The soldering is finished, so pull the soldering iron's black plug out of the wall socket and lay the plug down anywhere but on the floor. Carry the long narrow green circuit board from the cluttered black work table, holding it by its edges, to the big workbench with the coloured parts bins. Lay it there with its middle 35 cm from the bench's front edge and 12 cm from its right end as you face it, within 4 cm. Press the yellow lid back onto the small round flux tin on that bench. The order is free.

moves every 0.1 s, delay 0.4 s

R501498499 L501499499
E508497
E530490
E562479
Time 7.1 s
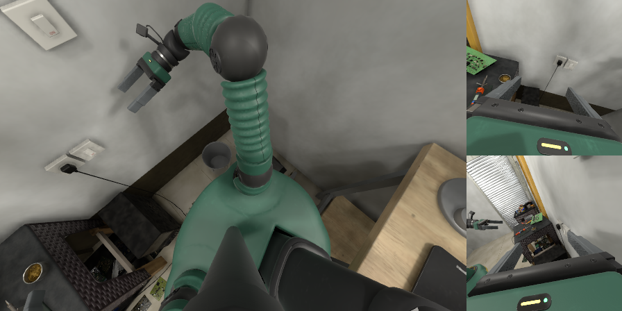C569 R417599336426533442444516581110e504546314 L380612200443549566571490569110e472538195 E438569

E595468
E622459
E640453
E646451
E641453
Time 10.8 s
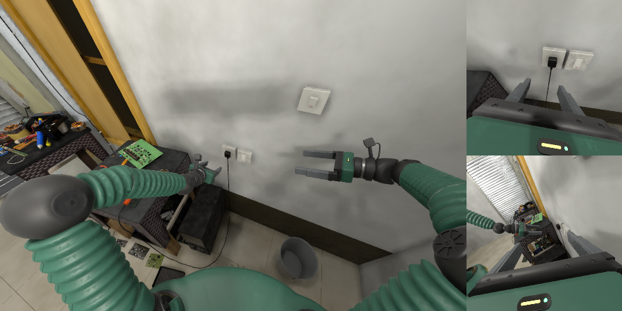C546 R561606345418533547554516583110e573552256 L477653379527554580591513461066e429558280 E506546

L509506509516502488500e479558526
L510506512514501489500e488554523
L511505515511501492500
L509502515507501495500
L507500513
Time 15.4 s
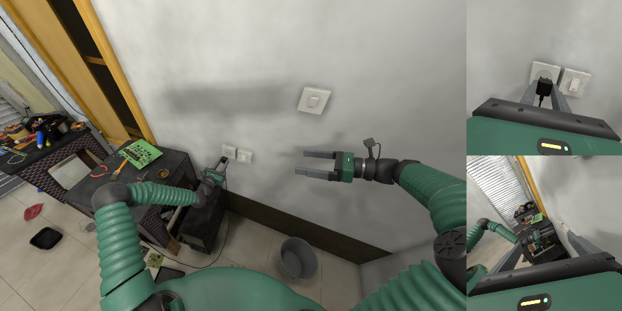C546 R561606345418533547554516583110e573552256 L488661397540505592592500460033e413604307 E506546

L464501513488485498500
L463501512489485498500
L463501512489485498500e509480496
L464502512488485498500e512480497
L465501512488485498500e513481498
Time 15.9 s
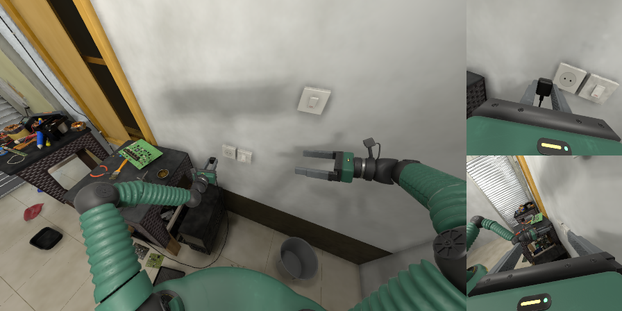C546 R561606345418533547554516583110e574552256 L471663398519519596598492482033e410597302 E506546

L465501510489485498500e514483499
L464501510489485498500
L464501510489485498500
L465501510488485498500
L465501509488485498500
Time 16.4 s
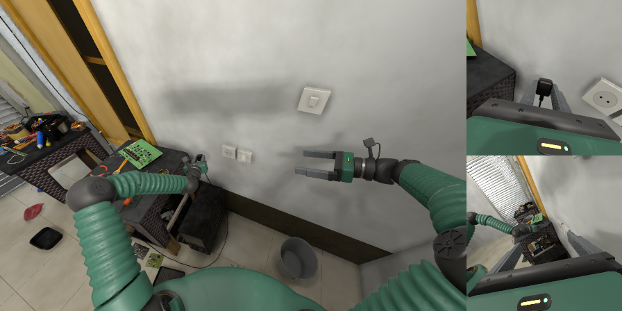C546 R561606345418533547554516583110e574552256 L452665406495539592599487511033e414587300 E506546

L465500509489485498500
L465501509489485498500
L465501509489485497500
L465502508489485497500
L465504507489486498500
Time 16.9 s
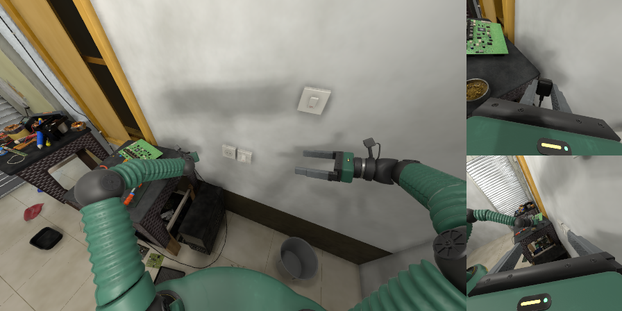C546 R561606345418533547554516583110e574552256 L433666411474558577591489539033e422581301 E506546

L467507507490488498500
L469510507492490499500
L472514505494492499500
L475517504497494500500
L480520503499497500500
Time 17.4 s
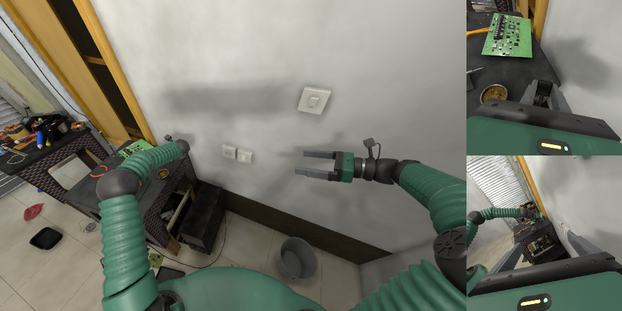C546 R561606345418533547554516583110e574552256 L414668417459573555577495564033e426589307 E506546

L483521502
L486518501
L490513501
L494507500
hold
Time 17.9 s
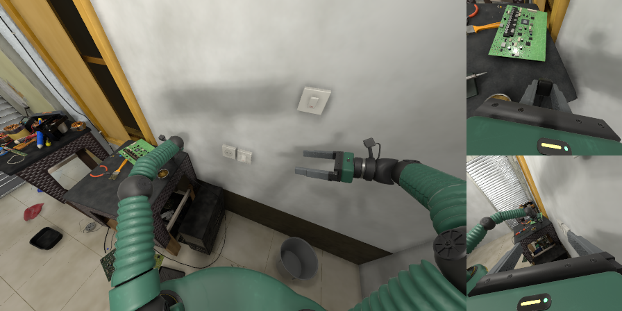C546 R561606345418533547554516583110e574552256 L402678419455578544570500572033e427604313 E506546

hold
hold
hold
hold
L499499500
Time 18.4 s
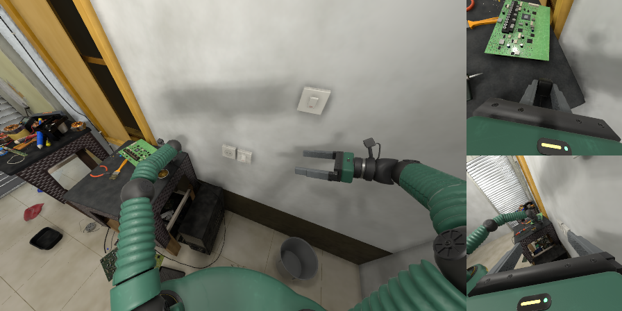C546 R561606345418533547554516583110e573552256 L398683420456578544570499572033e426610314 E506546

L499502500
L499504499
L499505499
L499505499
L500499499500500500500
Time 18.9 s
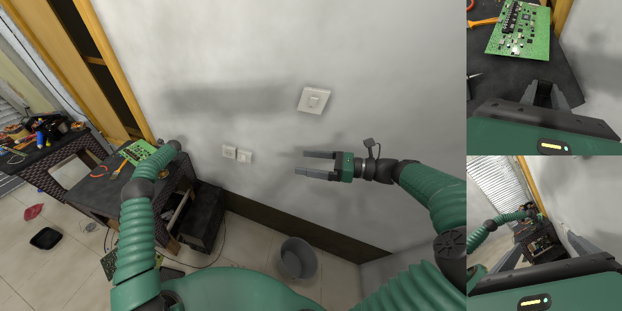C546 R561606345418533547554516583110e573552256 L398684420456578544570499572033e426610314 E506546

hold
L499499500
hold
hold
hold
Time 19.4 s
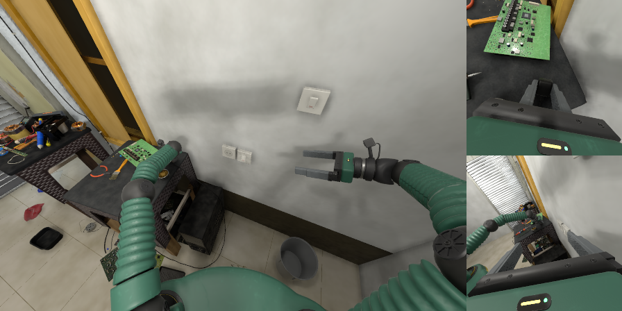C546 R561606345418533547554516583110e573552256 L398685420456578544570499572033e426610315 E506546

L499500499500500501510
L499499499500500501505
hold
L500498500501500501500
hold
L501498499
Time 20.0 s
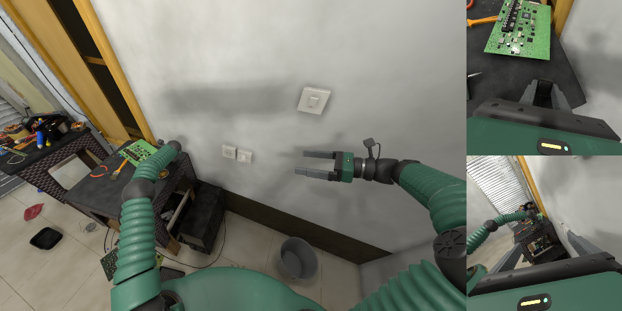C546 R561606345418533547554516583110e573552256 L398685420455578544570500572040e426611315 E506546

hold
hold
R503501499499503498460 L500498499500500500518
R506504498497506496460 L500496499
R508506497496508493460 L501488497
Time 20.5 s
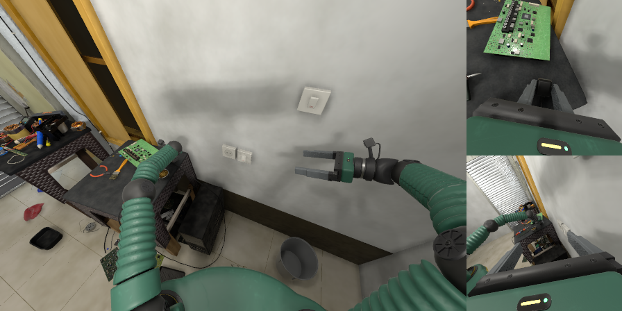C546 R561606345418533547554516583110e574552256 L398685420455577544570500572038e427611314 E506546

R510508497495511491463 L501477495
R512510497494513489500 L502467493
R513511496493513489500 L504461491500501500524
R514511496493513489500 L510460487500504500500
R514511496493514489500 L515462482500508500500
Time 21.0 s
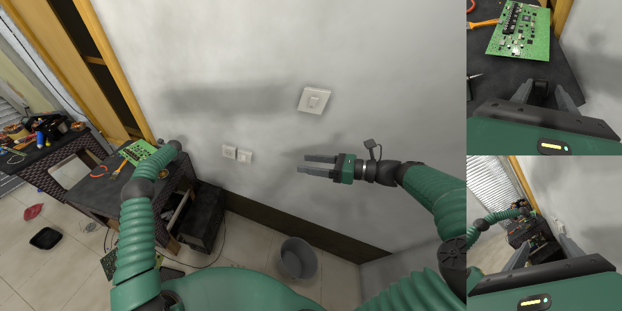C546 R564609345425541552562516577066e571551253 L398682420455577544570500572056e426609314 E506546

R514511496494514488500 L524464476501512500500
R514510495494513488500 L530465471501515500500
R513508495494512490500 L533466469500516500500
R512507496495511492500 L533466469500517500500
R509505497496508494500 L534466470500517499500
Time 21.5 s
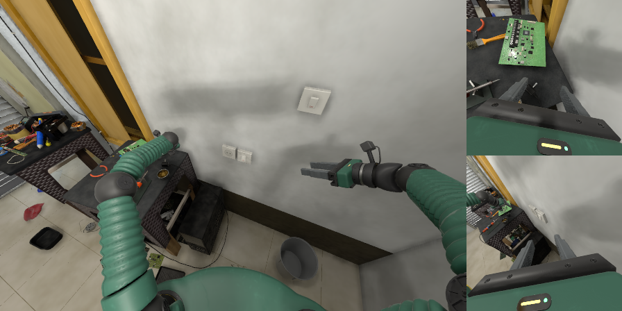C546 R571615344450561562582510557050e561547244 L403663413458577548575500566080e422592307 E506546

R506503498497505495500 L534466470500517499500
L534466470501517500500
R501499499500501499500 L534466469501517500500
L534466469500517500500
L534466469500517500500
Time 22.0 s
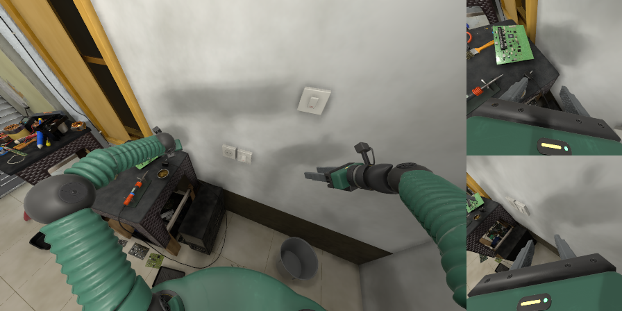C546 R577620342471572563591501540050e555545238 L420646398474576560591499541080e419569288 E506546

R500499499 L534466469501517500500e494490464
L534466469501517500500e488496467
L534465469501517499500e482502470
L533465470501517499500
L530468472500516500500
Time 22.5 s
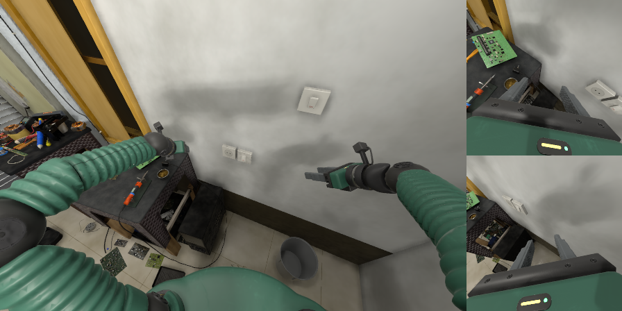C546 R577620342473573563592500539050e554545238 L438628382492574566599500512080e421556267 E506546

L526472476500514500500
L520479482500510499500
L513485488500507499500
L507491493
hold
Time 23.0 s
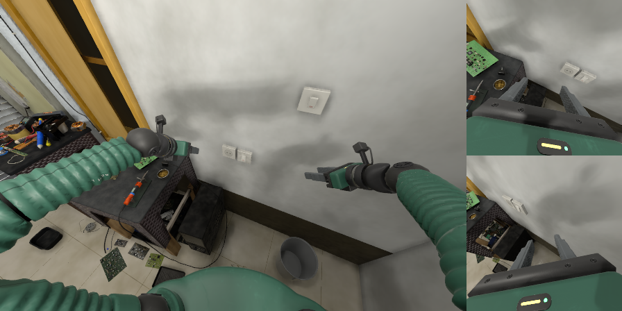C546 R577620343473573563592500539050e554545238 L453614368509573567599501486080e413556252 E506546

hold
hold
hold
hold
R500498498
hold
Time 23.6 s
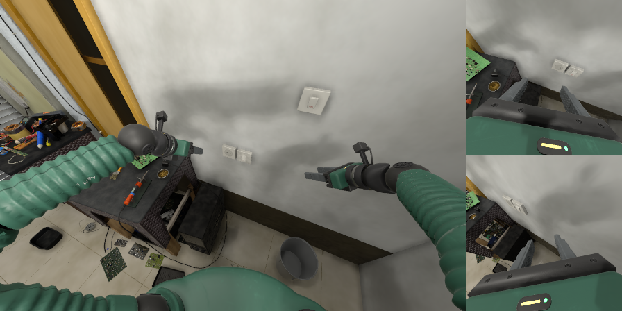C546 R577620342474573563592500539050e554545238 L459607362517573566597500475080e408559250 E506546

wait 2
B500501497
B501504488
B502509475
B503513462
B504517451
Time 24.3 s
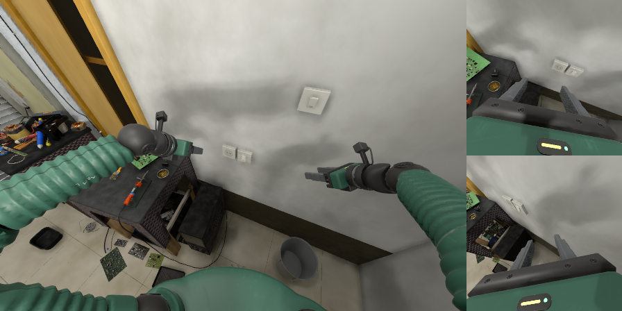C546 R577620342474573563592500539050e554545238 L459607362517573566597500475080e408559250 E506546

B506521442
B507523434
B507524429
B507525426
B507525426
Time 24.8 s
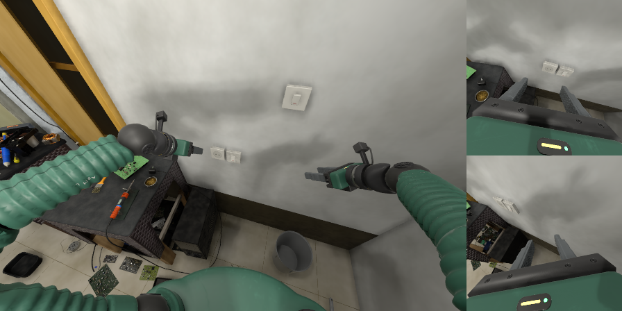C546 R577620342473573563592500539050e554545239 L459607362517573566597500475080e408559248 E506546

B507524428
B506523433
B506521440
B505518449
B503514460
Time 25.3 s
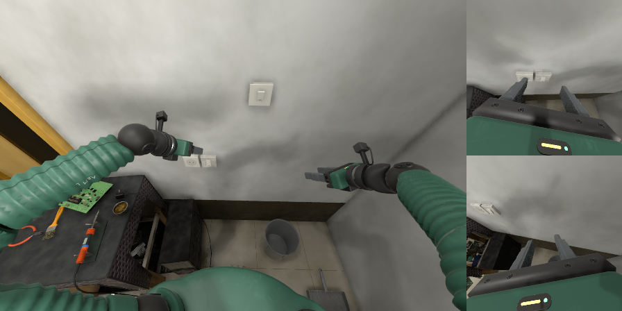C546 R577620342473573563592500539050e555545239 L459607362517573566597500475080e409559247 E506546

B502509472
L502498498501500500500 B501505485
B499501496
B493499499
B485499498
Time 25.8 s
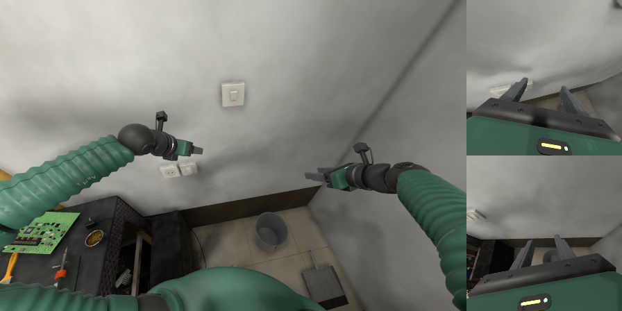C546 R577620342474573563592500539050e555545238 L459608362517574566597500475080e409559248 E506546

B477500496
B469500495
B462499493
B455499492
B450499491
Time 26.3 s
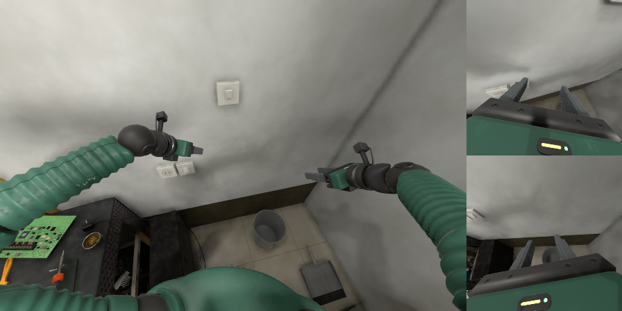C546 R577620342473573563592500539050e554545236 L459608362517573566597500475080e408559248 E506546

B445499489
R500498498 B440498488
B436498488
B433499488
B431499487
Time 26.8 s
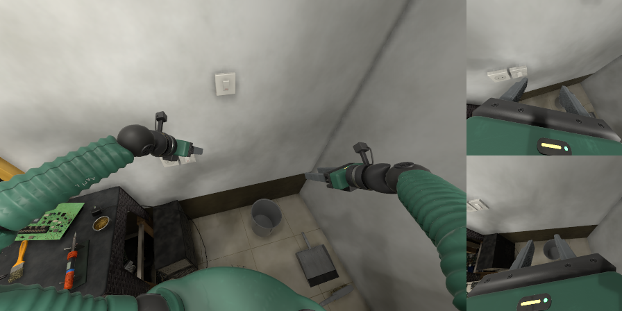C546 R577620342473573563592500539050e554545237 L459608362517573566597500475080e408559249 E506546

B430499487
B430498487
L500498499 B431498487
B433499487
B435499488
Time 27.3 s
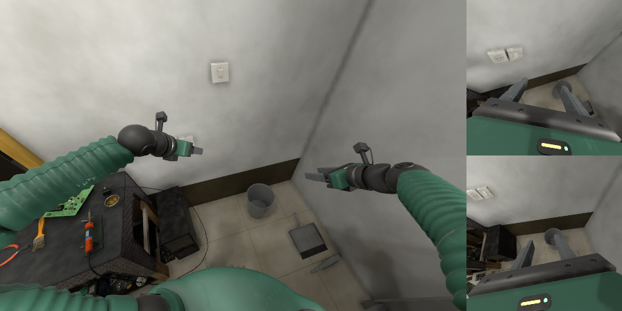C546 R577620342473573563592500539050e554545242 L459608362517573566597500475080e408559253 E506546

B438499489
B443499489
B448499490
B454498491
B460499493
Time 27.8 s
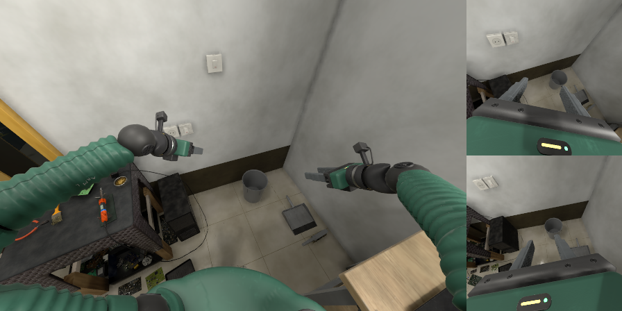C546 R577620342473573563592500539050e554545242 L459607362517573566597500475080e408559253 E506546

B467499494
B474499495
B482499496
B490500498
B496501500
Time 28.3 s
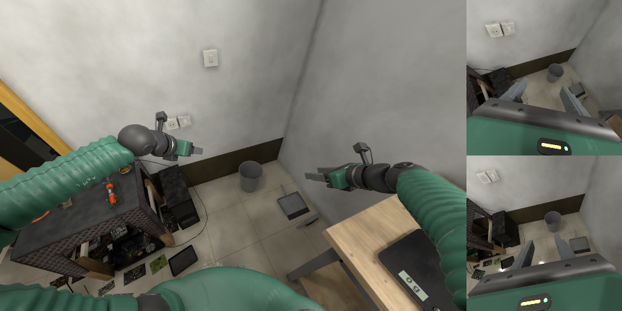C546 R577620343473573563592500539050e554545240 L459607363517573566597500475080e408559252 E506546

B499505504
B499510510
B498517515
B496523520
B495528525
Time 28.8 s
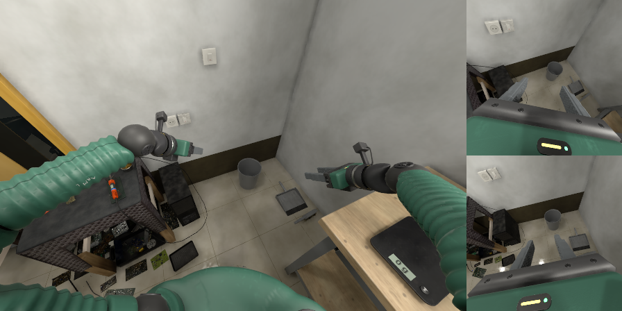C546 R577620342473573563592500539050e554545238 L459607362517573566597500475080e408559250 E506546

B493534530
B492539535
B491544540
B490548544
B489552548
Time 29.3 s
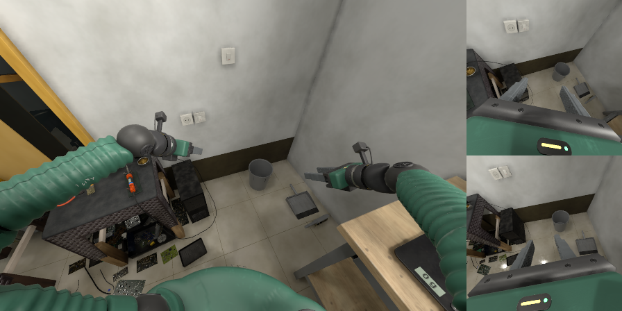C546 R576620342473573563592500539050e555545237 L458607362517573566597500475080e409559251 E506546

B488556551
B487560554
B486563557
B486566560
B485568561
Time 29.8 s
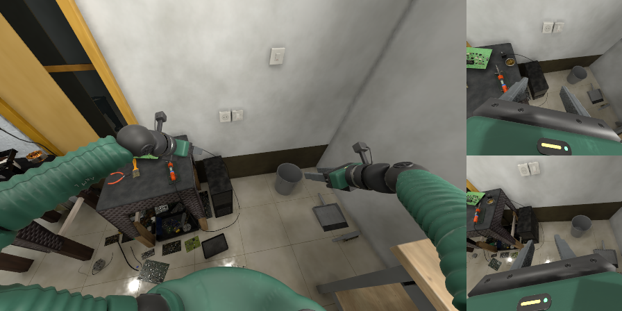C546 R576620342473573563592500539050e556545236 L458607362517573566597500475080e411559251 E506546

B484569562
B484570564
B484570565
B484570564
B484570563
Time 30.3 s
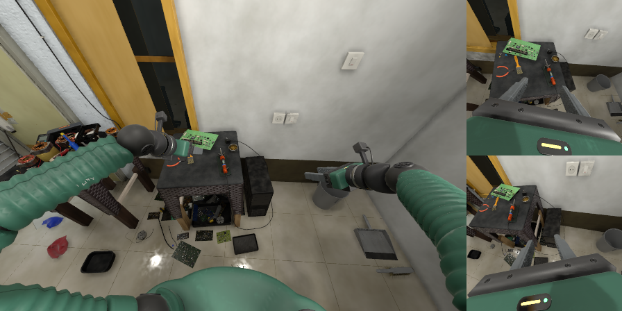C546 R577620342473573563592500539050e558545236 L459608362517573566597500475080e412559251 E506546

B484569563
B485568562
B486566560
B486563557
B486560554
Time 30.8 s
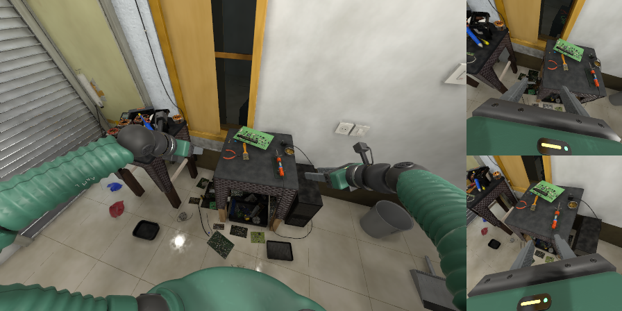C546 R577620342474573563592500539050e558545236 L459608362517573566597500475080e413559251 E506546

B488556551
B489553548
B490549544
B491544540
B492539536
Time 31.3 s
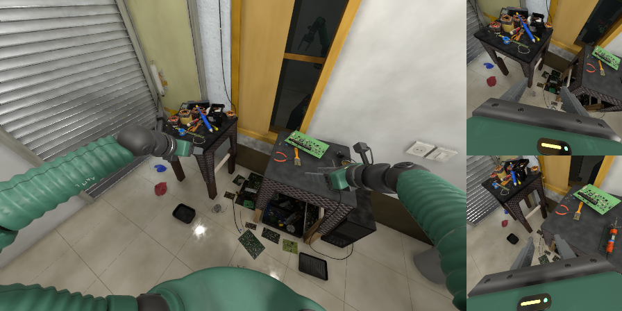C546 R577620342474573563592500539050e558545236 L459608362517573566597500475080e413559251 E506546

B493534531
B495528526
B496522520
B497517515
B498511510
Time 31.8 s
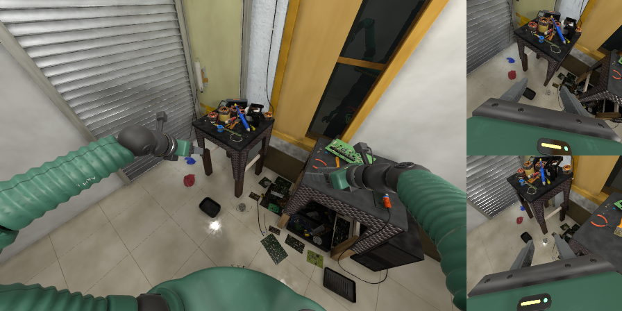C546 R578620342474573563592500539050e557545237 L460608362517573566597500475080e412559251 E506546

hold
B504501502
B513499504
B524498508
B534497511
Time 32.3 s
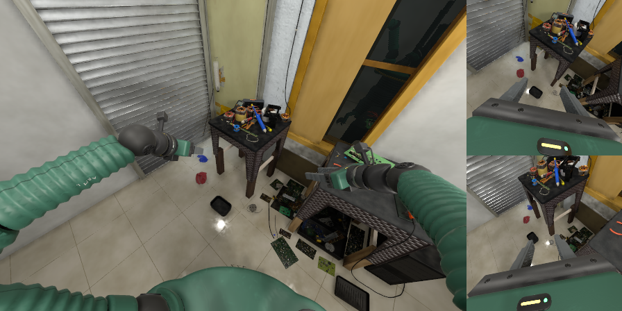C546 R578620342474573563592500539050e555545238 L460608362517573566597500475080e410559250 E506546

B544497514
B552497517
B558497519
B562496520
B565496521
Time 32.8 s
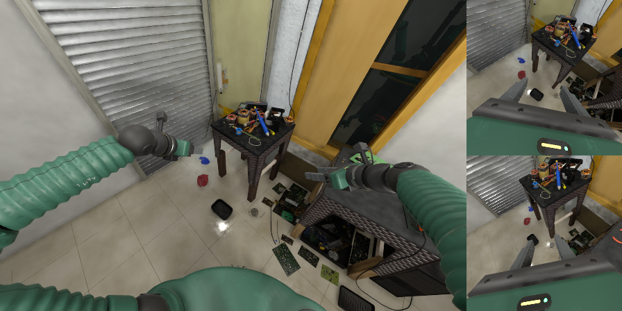C546 R577620343474573563592500539050e554545236 L459607363517573566597500475080e408559248 E506546

B565496521
B564496521
B562497520
B557497518
B550497516
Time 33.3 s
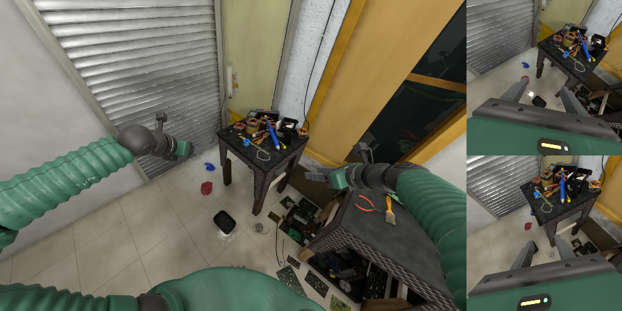C546 R577620342473573563592500539050e553545234 L459607362517573566597500475080e408559247 E506546

B542497514
B533498511
B523498507
B512499504
hold
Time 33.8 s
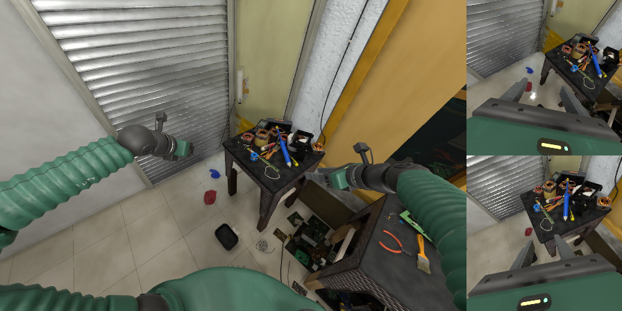C546 R577620342473573563592500539050e553545234 L459608362517573566597500475080e408559247 E506546

hold
hold
hold
hold
hold
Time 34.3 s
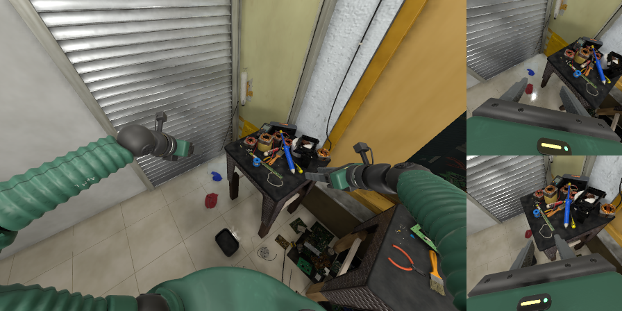C546 R577620342473573563592500539050e554545237 L459607362517573566597500475080e408559249 E506546

hold
R498505506500499500486
R496513515501497500500
R494520524501496501500
R493525530502495501500
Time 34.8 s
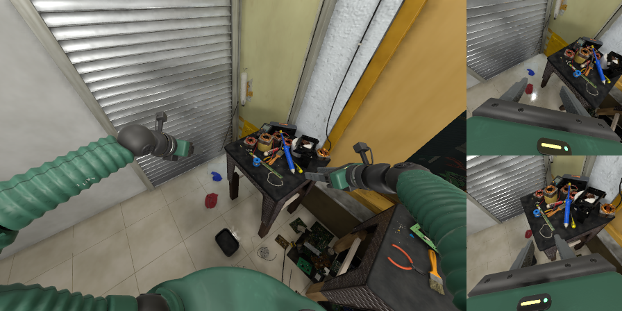C546 R577620342473573563592500539050e554545238 L459607362517573566597500475080e408559249 E506546

R491529534502495501500
R491531537502495501500
R490532538502494501500
R490532537502494501500
R490532537503494501500
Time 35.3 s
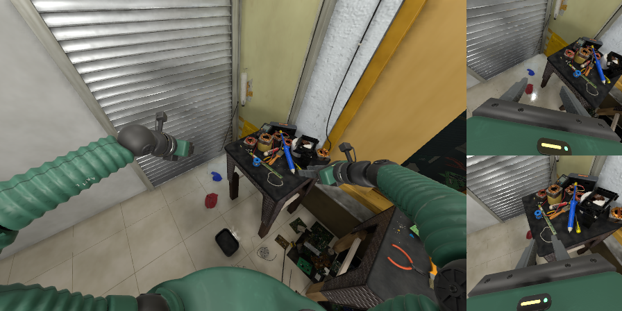C546 R574630354468572562589500545036e561547247 L459607362517573566597500475080e408559249 E506546

R490532537503494501500
R491532538503494501500
R490531537502495501500
R490529532502496500500
R490527527502497500500
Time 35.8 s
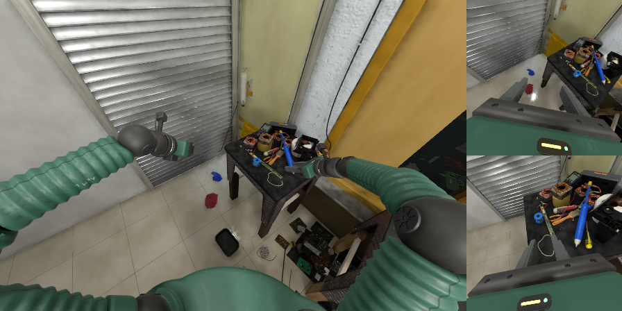C546 R569646372461570560584501554036e573557268 L459607362517573566597500475080e408559249 E506546

R491525522502498500500
R491525518
R490524515501500500500
R489523513
R492519510
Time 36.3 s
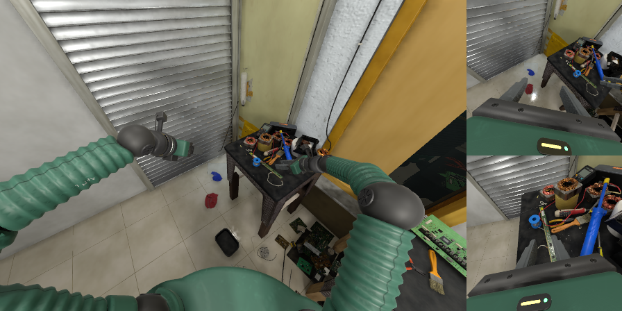C546 R564663390454568558579501562036e579574286 L459607362517573566597500475080e408559249 E506546

R494513507
R497506503
hold
R500498499
hold
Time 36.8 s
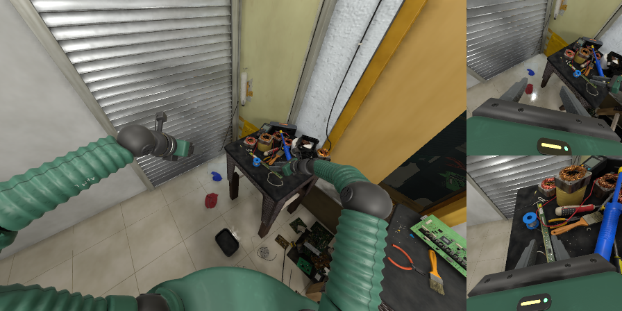C546 R559677398453567558578501563036e579586295 L459607362517573566597500475080e408559249 E506546

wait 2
R500499500
R500501501
R500503502
R499503503500499500500
R499502503
R499502503
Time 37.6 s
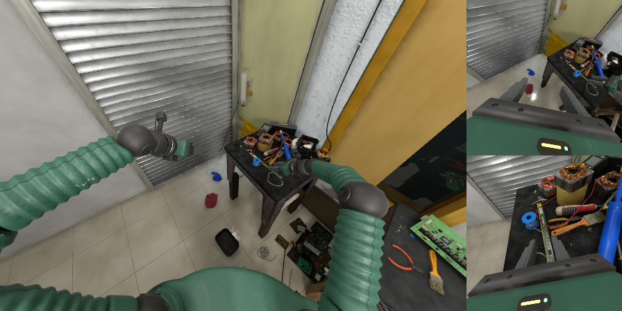C546 R558678399454567558578500562036e579588296 L459607362517573566597500475080e408559249 E506546

R500502502
R500503502
R500503501
R499504500
R499504499
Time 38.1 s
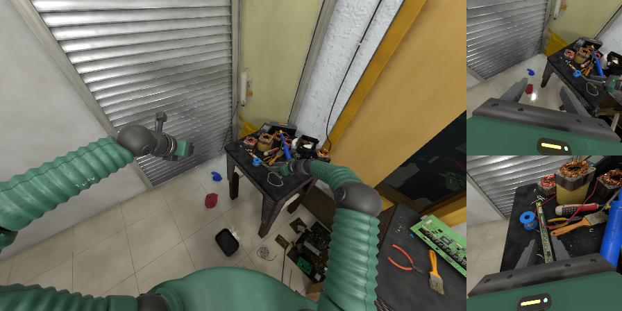C546 R557680401453567557577500563036e578590297 L459607362517573566597500475080e408559249 E506546

R500504499
R501503499
R501503499
R500498499
hold
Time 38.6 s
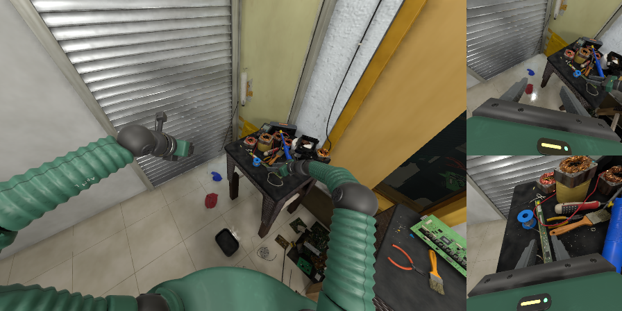C546 R557683402453567557577500563036e578593298 L459607362517573566597500475080e408559249 E506546

hold
hold
hold
hold
R500499499500500500464
